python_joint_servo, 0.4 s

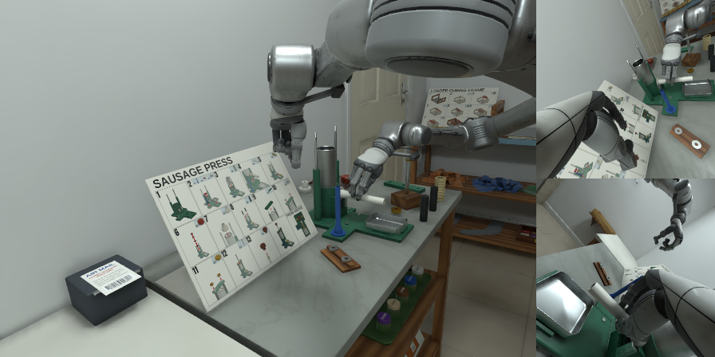R joints 45 45 -53 121 65 -43 -20, 573 0 837, 29 30 -91, -1 95 31, 13, tips 16 34 134, 26 64 135, 6 63 135, -11 47 60. L joints 88 91 -82 124 99 -45 7, 582 303 1002, 0 0 -100, -71 70 0, 11, tips 17 -31 122, 18 -70 123, 7 -47 80, -11 -43 71. Torso joints 631. Base. Camera 146 897 1202, 63 -72 -30, -77 -64 -7
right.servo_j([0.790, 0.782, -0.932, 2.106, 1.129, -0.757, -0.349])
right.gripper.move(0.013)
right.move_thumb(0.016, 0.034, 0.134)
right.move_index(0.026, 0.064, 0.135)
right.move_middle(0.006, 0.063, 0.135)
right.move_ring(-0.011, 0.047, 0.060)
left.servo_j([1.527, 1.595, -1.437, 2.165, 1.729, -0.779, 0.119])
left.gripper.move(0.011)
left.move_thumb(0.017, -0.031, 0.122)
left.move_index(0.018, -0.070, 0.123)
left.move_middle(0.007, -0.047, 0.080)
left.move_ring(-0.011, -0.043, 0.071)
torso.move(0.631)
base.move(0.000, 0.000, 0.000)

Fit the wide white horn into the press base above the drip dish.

right.servo_j([0.777, 0.778, -0.940, 2.096, 1.121, -0.746, -0.362])
right.gripper.move(0.000)
right.move_thumb(0.014, 0.059, 0.125)
right.move_index(0.024, 0.052, 0.131)
right.move_middle(0.006, 0.051, 0.129)
right.move_ring(-0.011, 0.046, 0.061)
left.move_thumb(0.016, -0.031, 0.122)
